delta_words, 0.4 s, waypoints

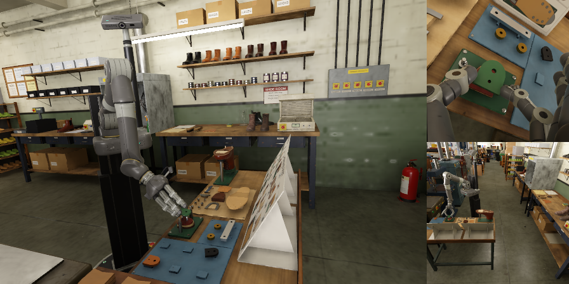R -165 468 925, 73 64 -23, 0 -34 -94, 117, tips 0 -44 176, 30 97 175, 0 97 175, -30 14 174. Base. Camera 1367, -1 21 98, 100 7 0

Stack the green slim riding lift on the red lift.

R down 8 away 1 tipaway 0 close 3t500503499i500500500m500500500r500495498 B500500500
